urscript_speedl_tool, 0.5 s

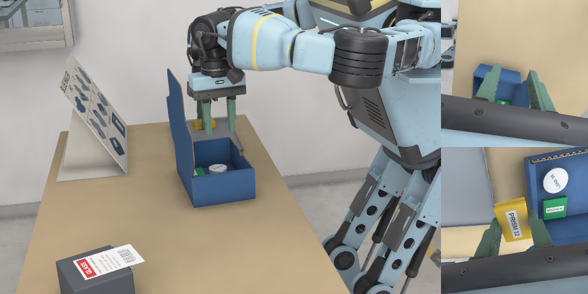R -76 563 1648, -8 100 -2, 29 1 -96, 39. L -23 448 1266, 1 100 0, -97 1 -25, 39. Base. Camera 1487, -2 36 93, 100 5 0

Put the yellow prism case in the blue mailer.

speedl(in_tool([-0.005, 0.232, 0.003, 0.00, 0.00, 0.08]), a=5) # right
rq_move(177) # right
speedl(in_tool([0.000, 0.000, 0.000, 0.00, 0.00, 0.00]), a=5) # left
rq_move(164) # left
set_base([0.000, 0.000, 0.000])
